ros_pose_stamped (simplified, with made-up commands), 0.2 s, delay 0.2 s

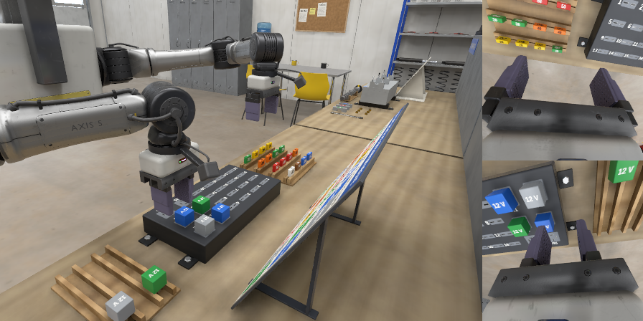R 578 -59 118, 0 0 -100, 1 -100 0, 40. L 532 343 193, 0 0 -100, 0 -100 0, 94. Base. Camera 928 -386 409, -49 77 -41, 84 55 3
right_pose: {position: {x: 0.5784, y: -0.0587, z: 0.1180}, orientation: {x: -1.000, y: -0.004, z: -0.002, w: 0.000}}
right_gripper: {position: 0.0400}
left_pose: {position: {x: 0.5323, y: 0.3426, z: 0.1931}, orientation: {x: -1.000, y: 0.000, z: 0.000, w: 0.000}}
left_gripper: {position: 0.0940}
base: {forward: 0.0000, left: 0.0000, turn_left: 0.000}

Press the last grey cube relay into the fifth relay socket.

right_pose: {position: {x: 0.6057, y: -0.1553, z: 0.1243}, orientation: {x: -1.000, y: -0.003, z: 0.000, w: 0.000}}
left_pose: {position: {x: 0.5322, y: 0.3421, z: 0.1933}, orientation: {x: -1.000, y: 0.000, z: 0.000, w: 0.000}}
base: {forward: -0.0001, left: 0.0000, turn_left: 0.000}
